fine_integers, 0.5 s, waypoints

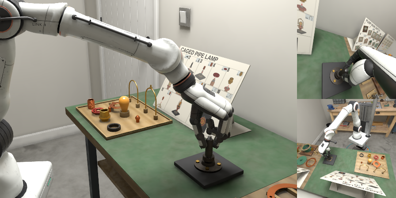R 701 -3 99, -1 1 -100, 98 -17 -1, 5, tips 18 47 177, 25 84 179, 9 63 99, -14 59 89, -31 58 80. Camera 477 -853 554, 5 94 -35, 100 -6 -1
70088,-314,9878,-24007,-20140,-1,469,1764,4743,17655,2474,8371,17897,931,6313,9863,-1383,5919,8857,-3061,5768,7976

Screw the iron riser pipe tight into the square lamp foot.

70092,-244,9852,-24004,-20127,17,1243,1738,4214,17595,2658,8837,17845,929,6303,9861,-1387,5920,8878,-3025,5771,7974
